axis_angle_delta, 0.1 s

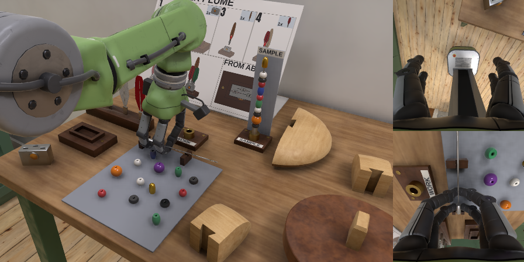R 631 -234 24, 4 17 -98, -97 23 0, 0, tips 18 -4 145, 18 4 144, -18 10 146, -18 -11 146. L 381 76 127, 0 0 -100, 0 -100 0, 126, tips 18 74 147, 18 -74 147, -18 -74 147, -18 74 147. Base. Camera 121 -459 405, 82 23 -53, 29 -96 3

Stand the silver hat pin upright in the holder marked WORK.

right position: 0.0 0.0 -0.1; rotation: -0.83 0.56 0.06 0.1; thumb: 0.0 2.2 -1.4; index: 0.0 -3.1 -2.1; middle: 0.0 -3.7 -2.4; ring: 0.0 3.7 -2.4
left position: 0.0 0.0 0.0; rotation: 0.31 0.95 -0.01 0.1
base: 0.0 0.0 0.0
